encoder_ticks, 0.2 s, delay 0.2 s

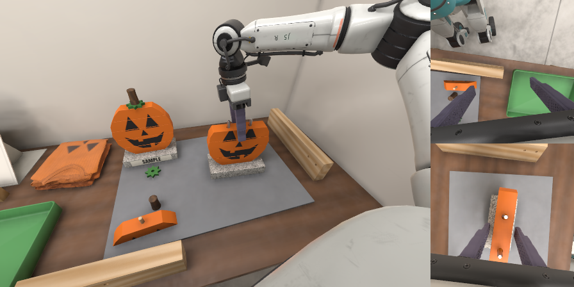R joints 124 45 -122 91 -72 92 149, 477 -321 178, -7 -16 -98, -94 35 1, 57. L joints -25 130 46 116 128 -86 49, 360 255 259, 0 0 -100, 0 100 0, 128. Torso joints 316. Base. Head -30 41. Camera 143 -42 493, 66 -38 -65, -50 -87 0
3460,2562,655,3086,1233,3095,3739,57,1769,3525,2570,3368,3506,1066,2604,128,316,0,0,2048,1708,2511

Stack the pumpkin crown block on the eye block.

3523,2529,680,3033,1267,3171,3624,60,1769,3525,2570,3369,3506,1066,2604,128,316,0,0,2048,1708,2511
